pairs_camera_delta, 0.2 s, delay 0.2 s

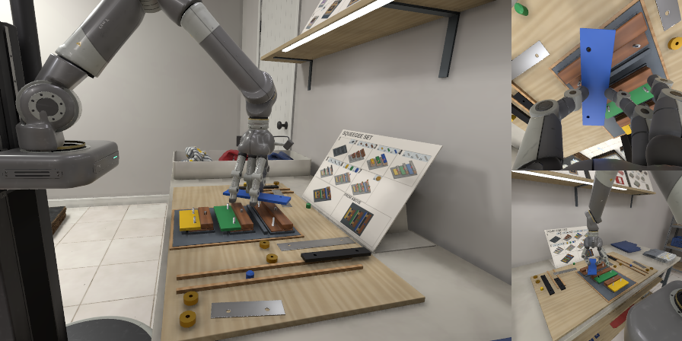R 1 53 816, -3 97 23, -37 20 -90, 27, tips 0 -26 176, 30 95 176, 0 24 178, -30 95 176. Base. Camera 341, 4 -97 -23

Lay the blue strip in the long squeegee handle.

position x=+10 y=+5 z=-21 rotation rx=-1.2 ry=+32.8 rz=+7.9 grip=-15 thumb thumb_x=+0 thumb_y=+7 thumb_z=-2 index index_x=+0 index_y=+0 index_z=+0 middle middle_x=+0 middle_y=-13 middle_z=-5 ring ring_x=+0 ring_y=+0 ring_z=+0 | base forward=+0 left=+0 turn_left=+0.0
